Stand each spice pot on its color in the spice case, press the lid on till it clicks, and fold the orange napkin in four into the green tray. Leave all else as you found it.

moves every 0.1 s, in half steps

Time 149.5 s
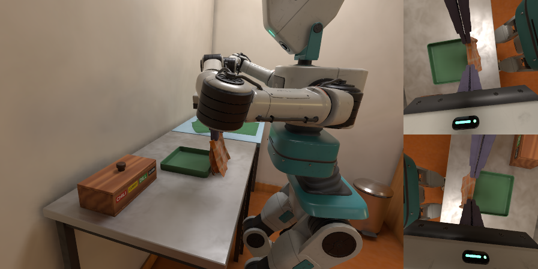C518 R522562458491595470404500530002e550494550 L515562438510595529595499470002e513512344

R423524524e492518499 L423524524
R430534521e489518496 L430534521
R438542520500500502500e489524498 L438542520
R442548519 L442548519
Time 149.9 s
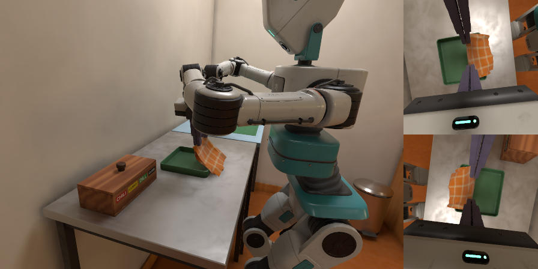C518 R507570463491595471404500529002e548499549 L501570443510595529595499470002e510516350

R444550517 L444550517
R446550517 L444552517
R446550517 L444550517
R444550517 L446550517
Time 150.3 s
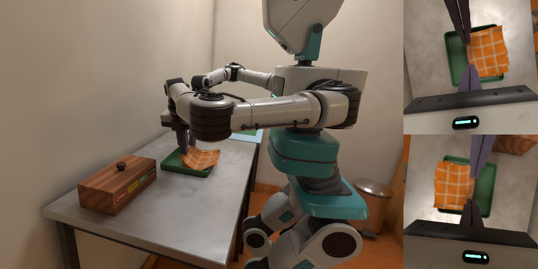C518 R494582467491595471404500529002e544506547 L488581447510595529595499470002e509522356

R448550518 L446550517
R456542515 L456542513
R465532512 L467532511
R483516505 L481516505
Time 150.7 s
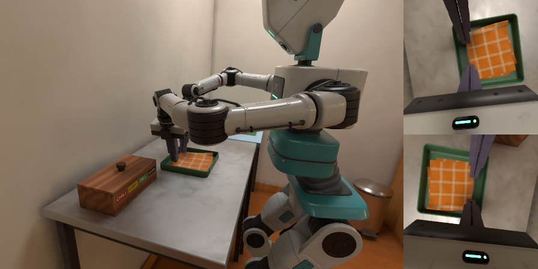C518 R486590470491595470404500529002e541512545 L479590449510595529595500470002e508526362

R496506501
L500500500
hold
R498498502500500500522 L500500500500500500522
hold
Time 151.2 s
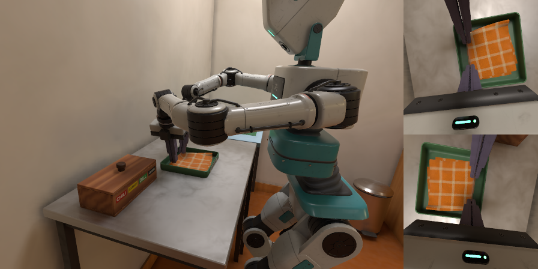C518 R485590470491595471404500529002e541512545 L479590449509595530595500470002e508527362

R500500500
hold
hold
hold
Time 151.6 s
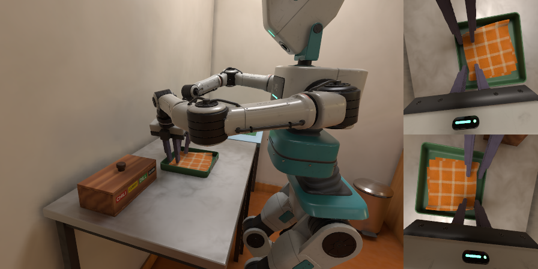C518 R485590470491595471404500530024e541512545 L479590449509595530595500470024e508527362

R500496500 L500498500
R500482500 L500482500
R500462500 L500462500e498474498
R503440506 L497440494
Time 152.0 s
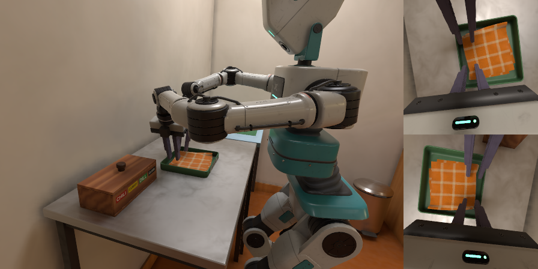C518 R485586470491595471404500530024e541510545 L479586449509595530595500470024e507524362

R504424512500500500507e514462510 L496424486500500498507
R506418523e521458515 L490418473
R508420537500500498513 L484420460500500500513
R511428543 L483428454
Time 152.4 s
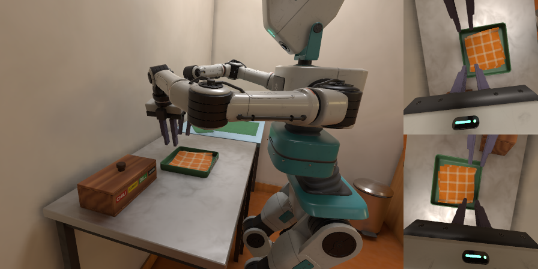C518 R487569475491595470404500530028e546502548 L477569443509595530595500470028e508516359

R509436541500500500512 L483434454500500500512
R507450533 L486450462
R505466521 L492468475
R502484512 L496484488
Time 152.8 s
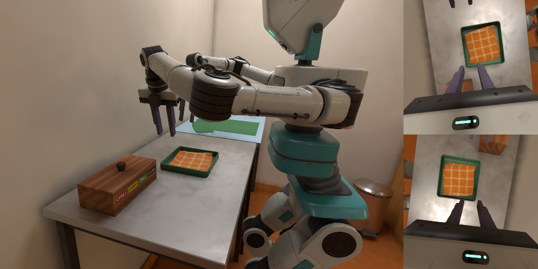C518 R488557482490595470404499530040e551499552 L474557435509595530595500470040e509511355

hold
hold
hold
hold
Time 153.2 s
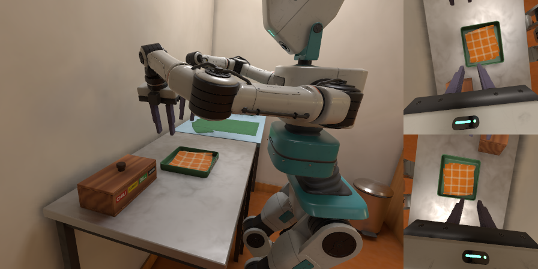C518 R488557483491595470404500530040e551499552 L474556435509595530595500470040e509510355

hold
hold
hold
hold
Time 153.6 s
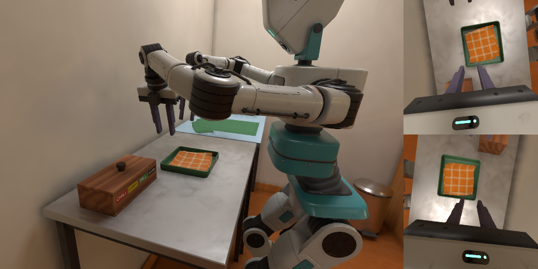C518 R488557483491595471405500530040e551499552 L474557435509595530595500470040e509510355

done
